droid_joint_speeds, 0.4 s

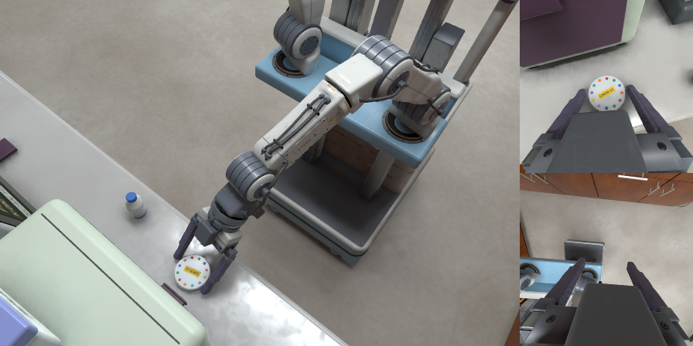R joints 20 -2 68 0 114 -20, 540 -281 305, 0 0 -100, 0 -100 0, 80. L joints -13 41 72 -3 30 5, 935 39 18, 59 -11 -80, -18 -98 0, 80. Torso joints 582. Camera 1063 287 767, -43 -32 -84, -62 78 2

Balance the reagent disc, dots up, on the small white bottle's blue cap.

[0.00, 0.00, 0.00, 0.00, 0.00, 0.00, 0.00, 0.00, 0.01, -0.01, 0.00, 0.01, 0.00, 0.15, 0.000]
